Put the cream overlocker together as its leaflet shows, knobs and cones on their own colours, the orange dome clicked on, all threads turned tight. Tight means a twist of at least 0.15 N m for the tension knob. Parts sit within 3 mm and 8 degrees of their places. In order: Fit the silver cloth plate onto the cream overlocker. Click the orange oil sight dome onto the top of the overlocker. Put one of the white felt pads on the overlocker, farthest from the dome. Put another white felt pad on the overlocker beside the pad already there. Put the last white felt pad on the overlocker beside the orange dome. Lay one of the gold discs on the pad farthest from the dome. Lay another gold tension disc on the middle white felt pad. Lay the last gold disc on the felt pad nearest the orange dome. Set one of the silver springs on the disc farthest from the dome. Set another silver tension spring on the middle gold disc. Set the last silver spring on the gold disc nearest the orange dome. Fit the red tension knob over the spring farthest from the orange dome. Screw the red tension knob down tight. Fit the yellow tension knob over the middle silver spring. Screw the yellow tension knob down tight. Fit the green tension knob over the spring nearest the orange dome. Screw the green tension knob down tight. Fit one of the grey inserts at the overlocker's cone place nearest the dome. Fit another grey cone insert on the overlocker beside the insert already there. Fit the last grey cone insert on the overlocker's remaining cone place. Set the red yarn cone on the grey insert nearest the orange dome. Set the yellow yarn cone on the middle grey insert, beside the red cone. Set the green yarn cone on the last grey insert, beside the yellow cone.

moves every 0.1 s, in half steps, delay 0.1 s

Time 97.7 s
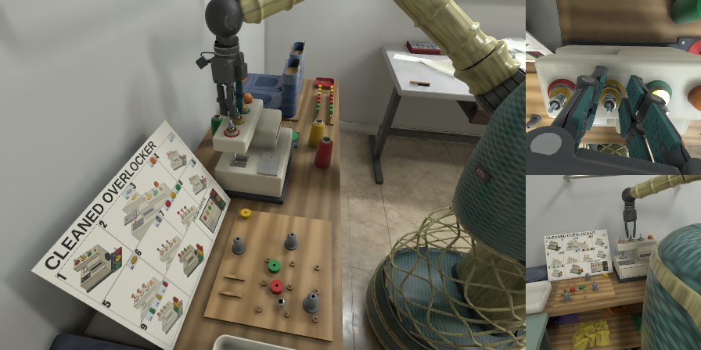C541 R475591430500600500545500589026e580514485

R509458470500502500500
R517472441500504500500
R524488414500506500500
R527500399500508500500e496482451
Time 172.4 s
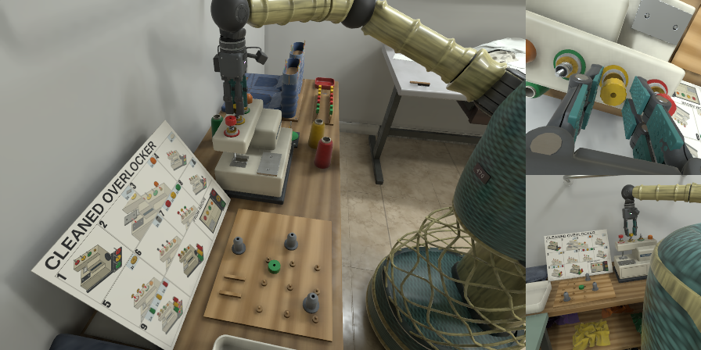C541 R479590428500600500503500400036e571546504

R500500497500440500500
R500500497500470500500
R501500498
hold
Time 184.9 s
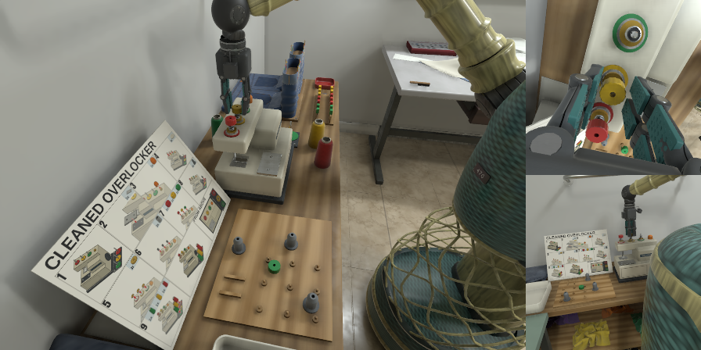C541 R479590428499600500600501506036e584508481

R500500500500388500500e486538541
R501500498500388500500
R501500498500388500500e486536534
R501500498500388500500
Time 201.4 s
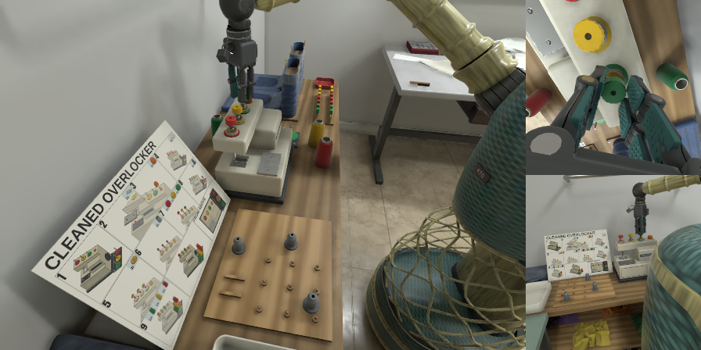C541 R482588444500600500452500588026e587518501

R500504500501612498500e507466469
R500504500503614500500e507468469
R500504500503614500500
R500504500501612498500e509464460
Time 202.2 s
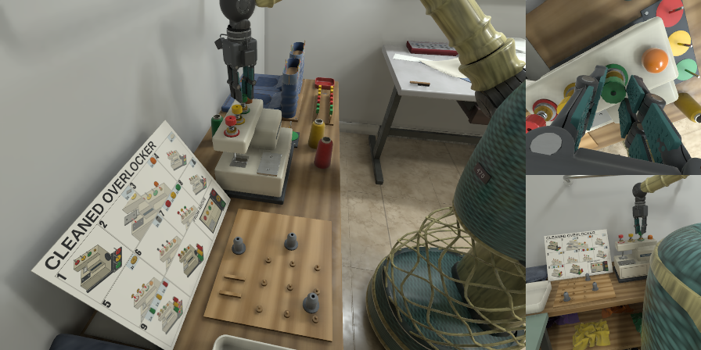C541 R482588444500600500592501540026e591502485

R500504500501612498500
R500504500501612498500e506470439
R500504500503610500500
R500504500504592498500e503478443
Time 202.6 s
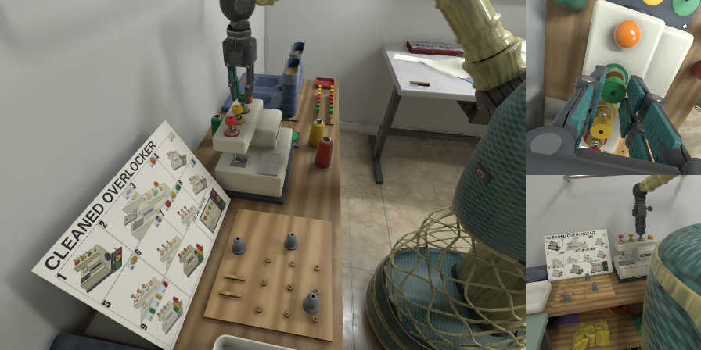C541 R481588444499600499592500460026e593496473

R500504500501570498500
R502504501501540498500
hold
hold
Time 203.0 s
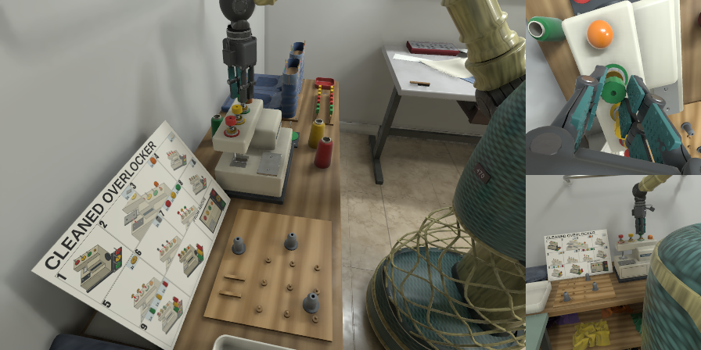C541 R481588444500600500573500432026e593493467

R500504500500494500510
R500504500500482500509
R500502500501444498500e496514534
R501498498501408498500
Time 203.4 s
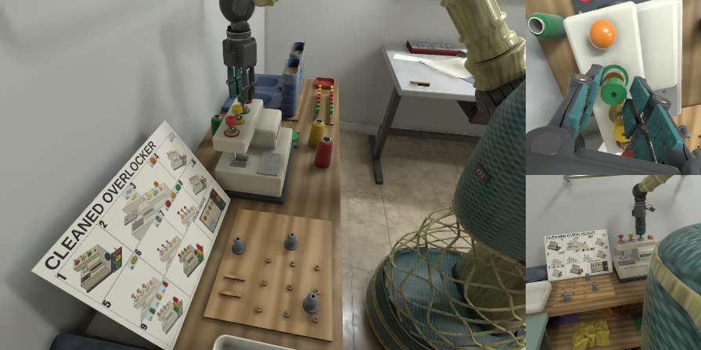C541 R482588444500600500585500447035e593495470

R500500500500392500500e492530563
R500500500497388500500
R500500500498388499500e492536560
R500500500500388500500
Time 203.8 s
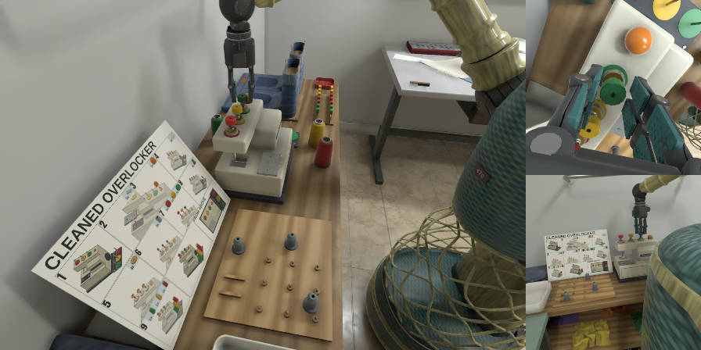C541 R481588444500600500597500525035e591501483

R501500498500388500500e492536550
R501500498498388499500
R500500500498390499500e488538545
R500500500500390500500
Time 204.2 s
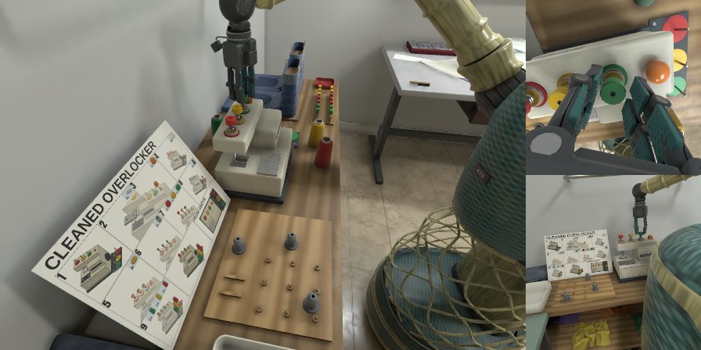C541 R482589444500600500547500588036e589509493

R500500497499388502500e491538538
R501500498498388499500
R500502500498388499500e488538531
R500500497500388500500e489536529
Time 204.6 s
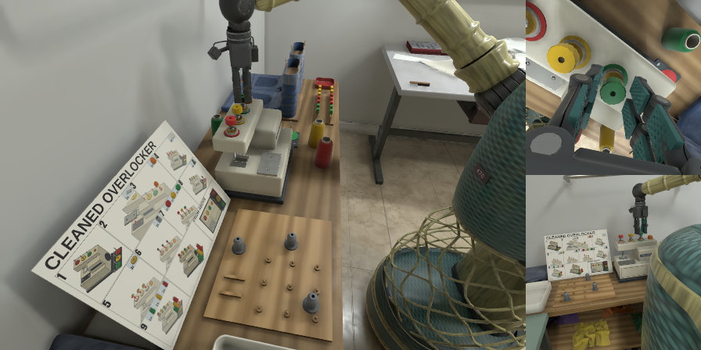C541 R481589444500600500466500594036e587517500

R501500498500388500500
R501500498500390500500e491534523
R501500498500392500500
R500500500500392500500e491532520
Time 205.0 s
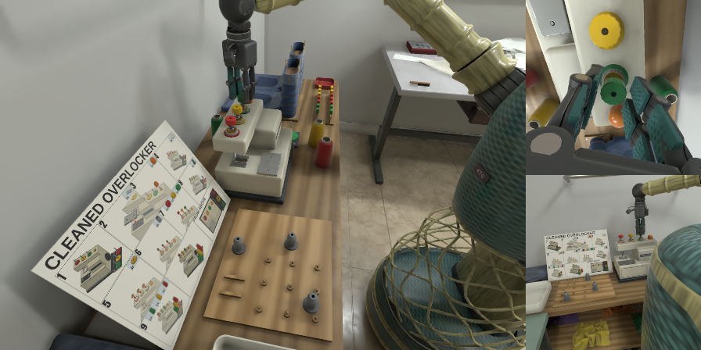C541 R482589444500600500408500540036e585524505

R501500498498394499500
R500502497498394499500e491530516
R500502500500394500500
R500500500500394500500e492528514
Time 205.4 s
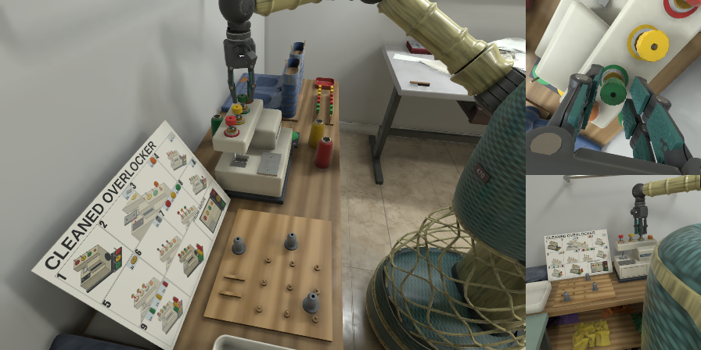C541 R481589444500600500407500463035e583530508

R501498498500394500500
R501500498498394499500e494528513
R500500500498394499500
R500500500500394500500e492528511
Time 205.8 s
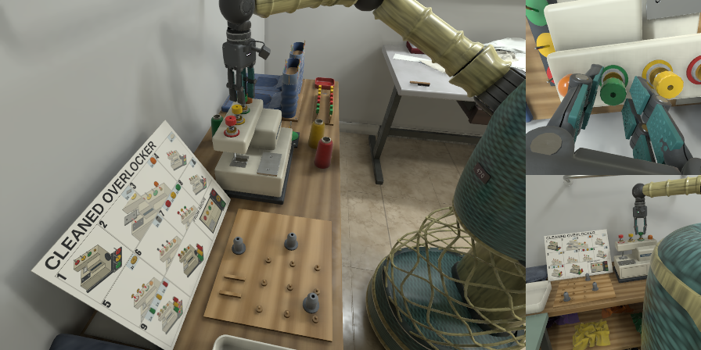C541 R482589444501600500461500408036e581536511

R498500499499404502500
R501502498500422500500
R501500498500448500500
hold
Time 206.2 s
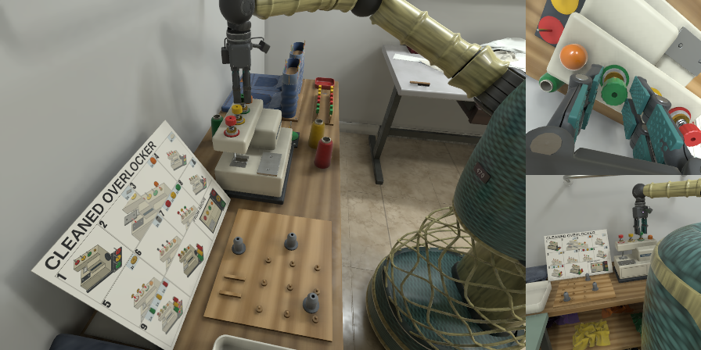C541 R482589444500600500517500402036e580539512

hold
R500500500500500500500
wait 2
R501498498500500500485
hold
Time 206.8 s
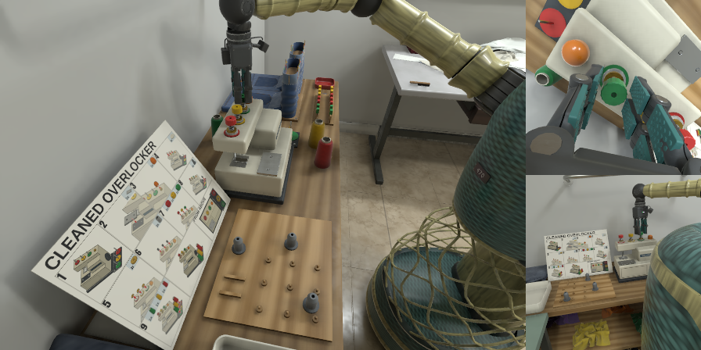C541 R481589444500600500520500402036e580539512

hold
R500500500
hold
hold
R500500500500512500500
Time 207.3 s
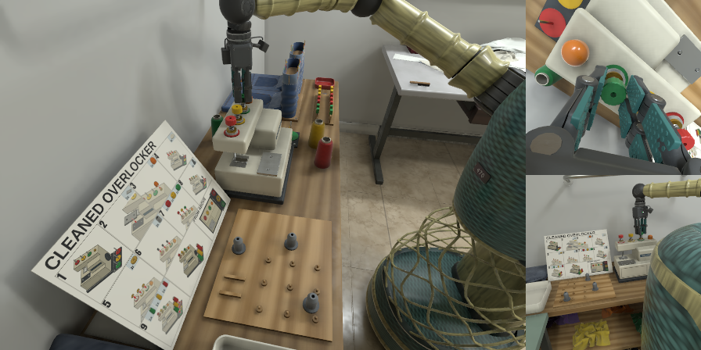C541 R482589444500600500520500402027e580539512

R500500500500536500500e501498498
R500500500500564500500
R500500500500588500500e505484493
R500500500500602500500
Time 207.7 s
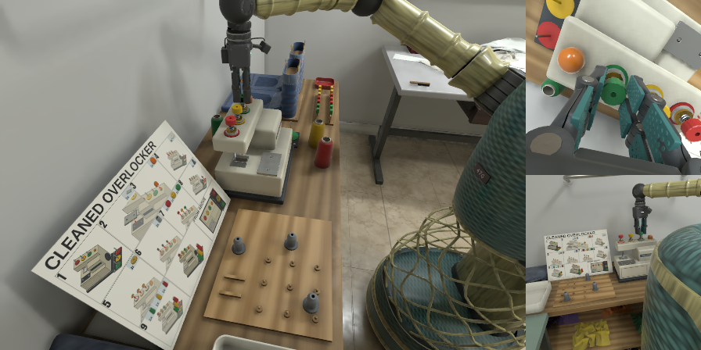C541 R482589444500600500486500401027e581537511

R500500500500608500500e506478492
R500500500501610498500
R500500500500608500500e505476489
R500500500502608501500
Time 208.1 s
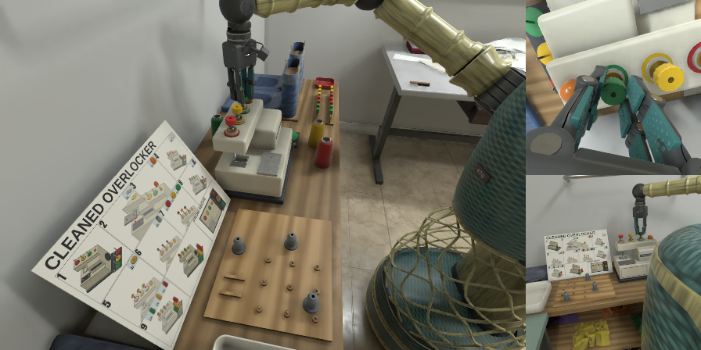C541 R482589444500600500419500441027e583532509

R500500500503608500500e508472486
R500500500503608500500
R500500500501608498500e507472483
R500500500501608498500
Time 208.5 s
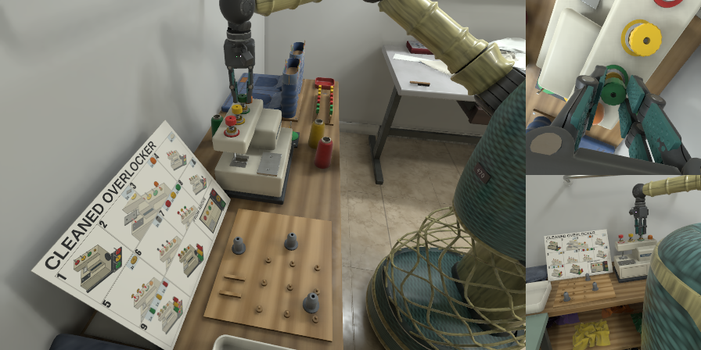C541 R482589444500600500401500517026e584525506

R500500500501610498500e508470479
R500500500501610498500
R500500500501608498500e507470476
R500500500501608498500
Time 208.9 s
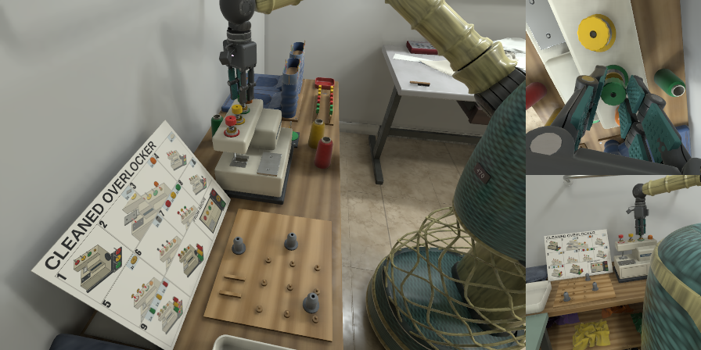C541 R482589444500600500444500583026e586519502

R500500500501608498500e508468471
R500500500501608498500
R500500500501608498500e509466467
R500500500503608500500
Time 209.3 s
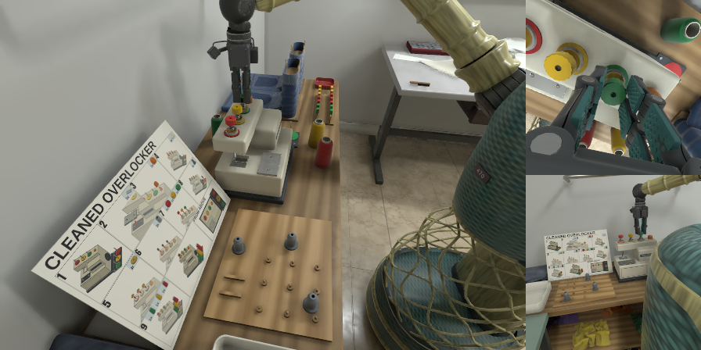C541 R482589444500600500520500598026e588511495

R500500500503608500500e509466462
R500500500503610500500
R500500500503608500500e508466454
R500500500503608500500
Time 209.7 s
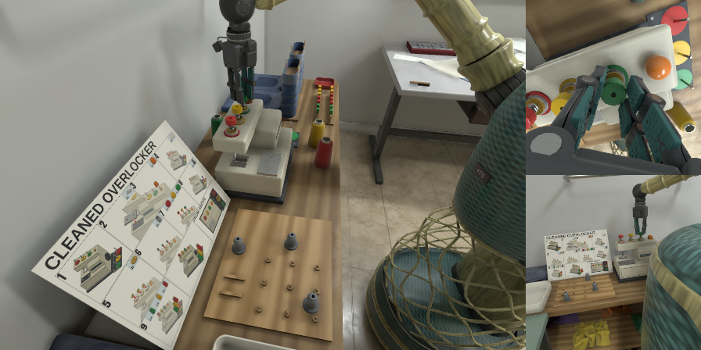C541 R481589444500600500585500553026e590504487

R500500500501608498500
R500500500503608500500e509468442
R500500500503608500500
R500500500501598498500e505474445
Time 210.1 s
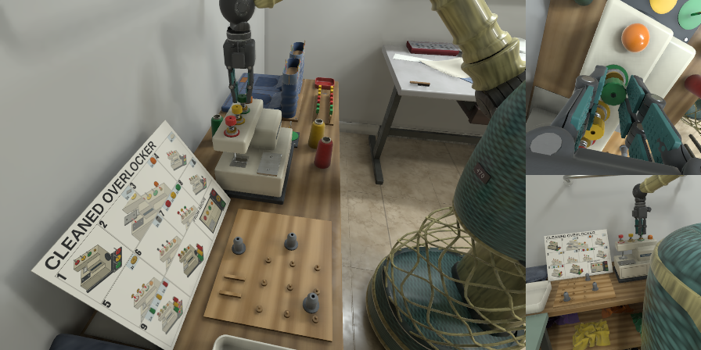C541 R481589444500600500597500476026e592497475

R500500500501578498500
R500500500501550498500
R502500501501522498500
hold
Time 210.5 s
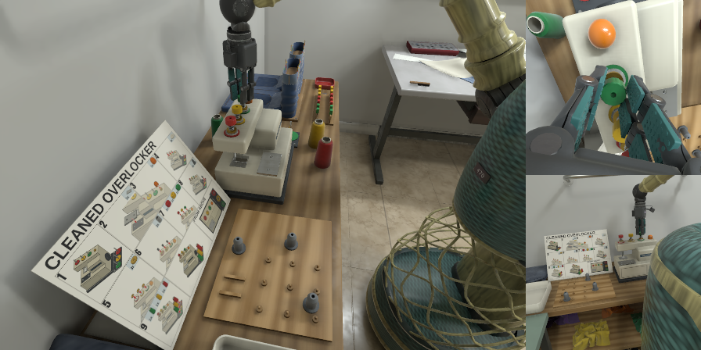C541 R481589444500600500574500433026e593494468

hold
R500500500501494498510
R500500500501482498509e497508515
R500500500500446500500
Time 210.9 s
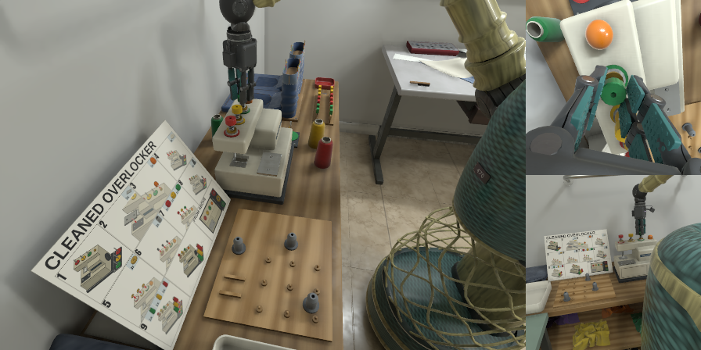C541 R481589444500600500575500434031e593494469

R502500501500408500500e495524555
R500500500500390500500
R498500499498388499500e489536561
R501500498498388499500
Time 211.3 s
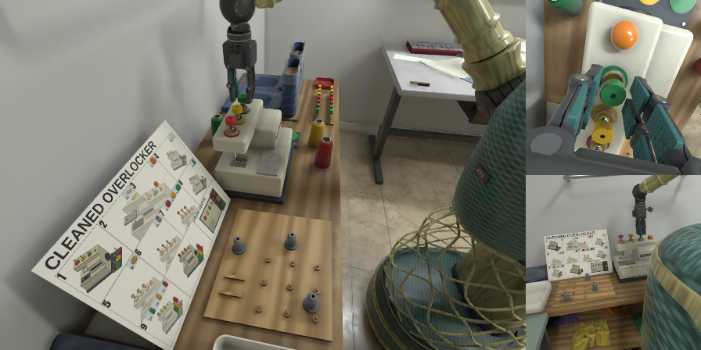C541 R481589444500600500600500495036e591500481

R500500500500390500500e491536555
R501500498500390500500
R501500498500388500500e489538546
R501500498498388499500
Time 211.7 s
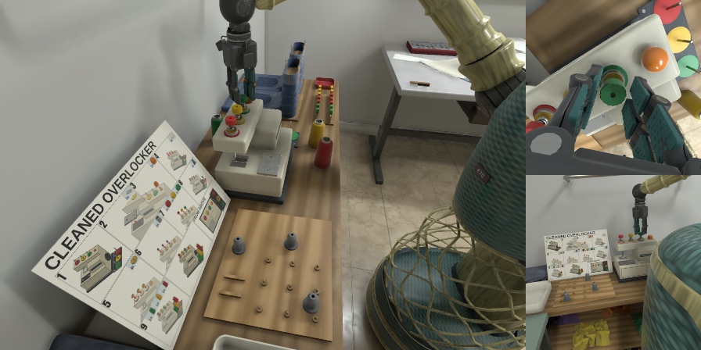C541 R482589444500600501572500570036e589508491

R500500500498388499500e490538539
R498500499500388500500
R500500497500388500500e490538535
R501500498498388499500
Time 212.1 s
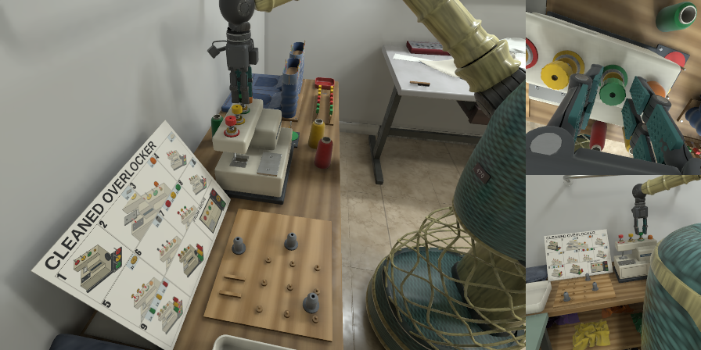C541 R481589444500600501497499600036e587516499

R500500500498390499500e491538530
R500500500500390500500
R501500498500388500500e491534523
R501498498500390500500
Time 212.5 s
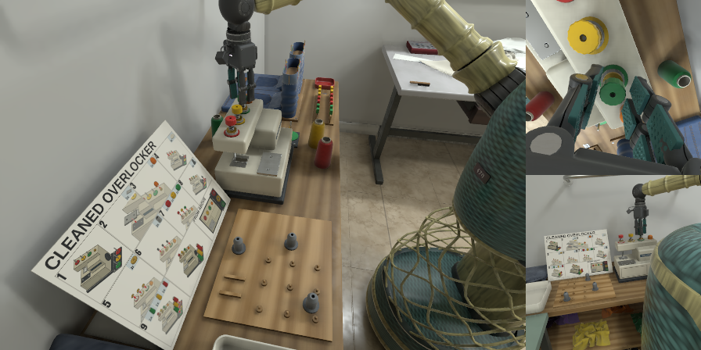C541 R481589444500600500424500565036e585523504

R500500500498392499500e492532519
R501500498498394499500
R501502498499394502500e493528517
R500500500499394502500
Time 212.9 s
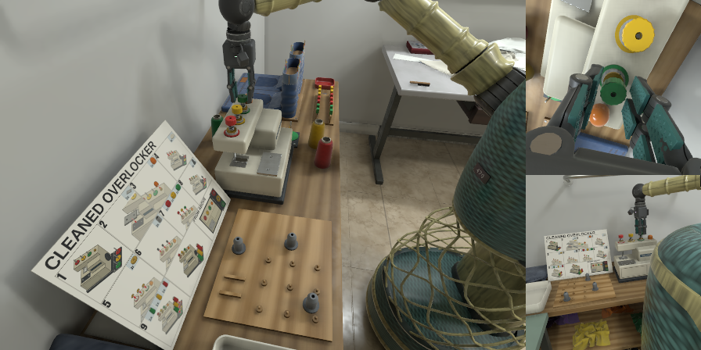C541 R482589444500600500400501491036e583529508

R500500500500394500500e491530513
R500500497500394500500
R500500497500394500500e492528511
R501498498500394500500
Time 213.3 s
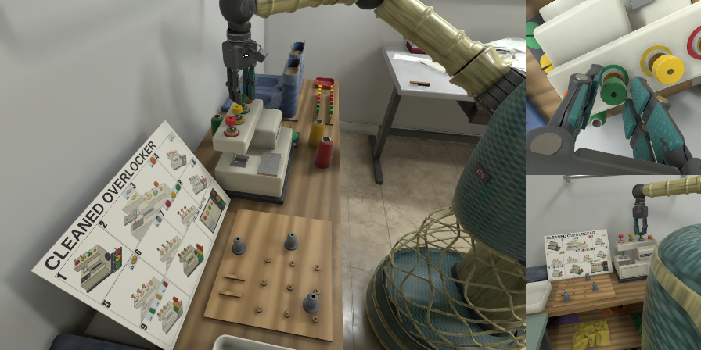C541 R481590444500600500436500423036e581535511

R500500500500394500500e493526510
R501500498500404500500
R500500500500422500500
R501498498500450500500
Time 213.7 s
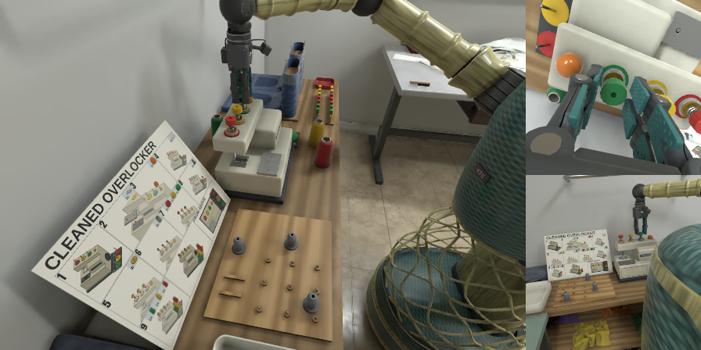C541 R481589444500600500504500400036e580539512

R501500498500478500500e496510502
hold
hold
R500498500500500500500
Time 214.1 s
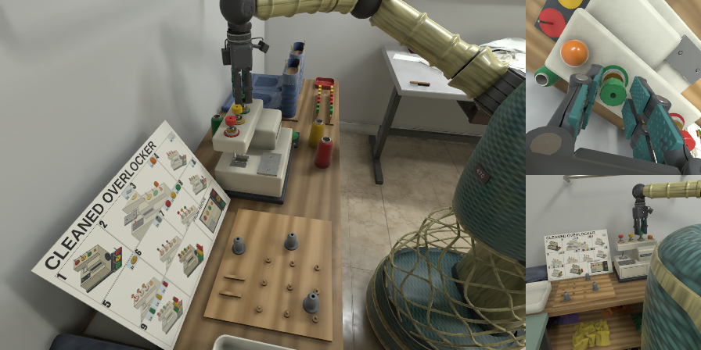C541 R482590444500600500520500402036e580540513

hold
hold
R501500498500500500485
hold
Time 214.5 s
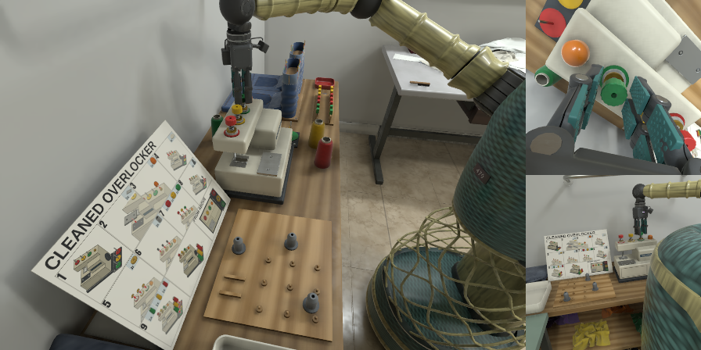C541 R482590444500600500520500402035e580540513

hold
hold
hold
hold
R498498499500514500500
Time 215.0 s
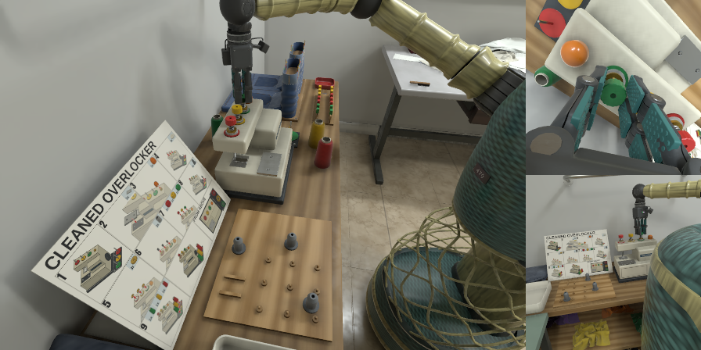C541 R482590444500600500520500402026e580540513

R498498499500536500500
R498498499500562500500e502488497
R500498500500588500500
R500498500500604500500e506478492
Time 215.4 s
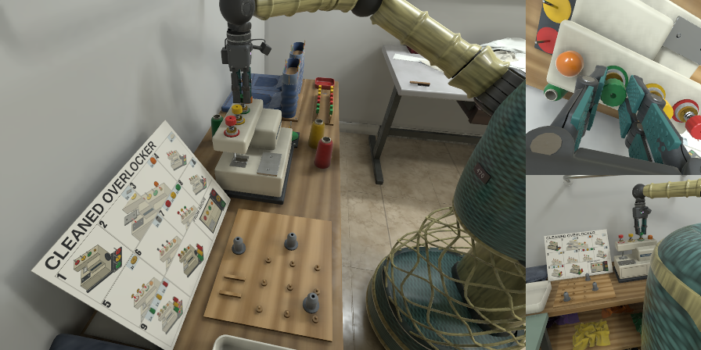C541 R482590444500600500477500403026e581537512

R500498500500610500500
R500498500502610501500e507476490
R500498500503608500500
R500498500500608500500
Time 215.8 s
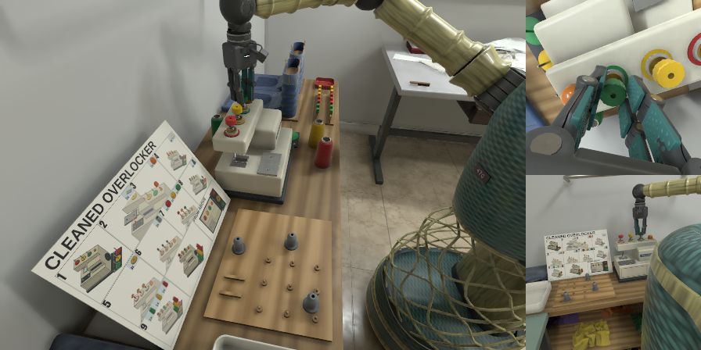C541 R482590444500600500414500449026e582532510

R500498500500608500500e508472486
R500498500503610500500
R500498500503610500500e505472482
R500498500501608498500
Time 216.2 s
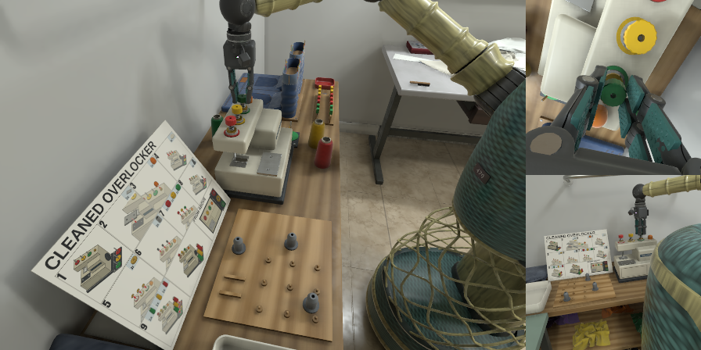C541 R481590444500600500404500527026e584526506

R500498500501608498500e507470480
R500498500501608498500
R500498500501608498500e507468476
R502498501501610498500
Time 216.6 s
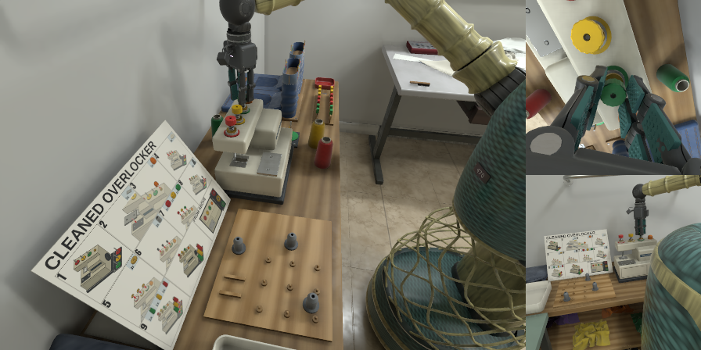C541 R481590444500600500452500588026e586519502

R502498501501608498500e508466471
R502498501501608498500
R500498500501608498500e509466467
R501498498501608498500
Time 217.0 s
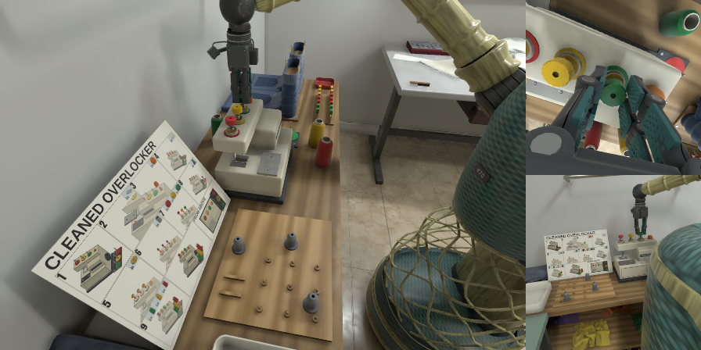C541 R481590444500600499530501595026e588512496

R501498498501608498500e508466461
R501498498503610500500
R501498498503610500500e508466454
R500498500501608498500
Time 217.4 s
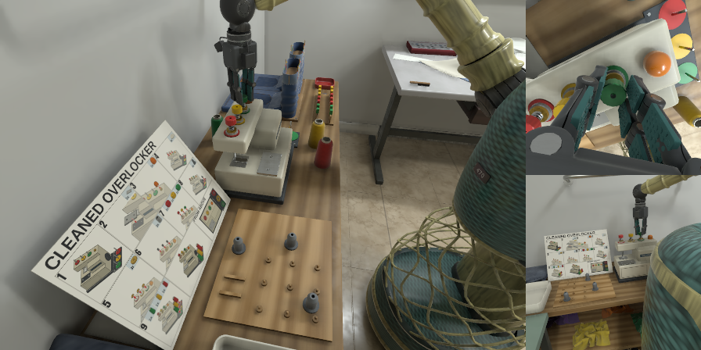C541 R481590444499600500590501544026e590505488

R500498500501608498500e507468449
R500498500501608498500
R500498500501608498500e506468439
R500498500502596497500
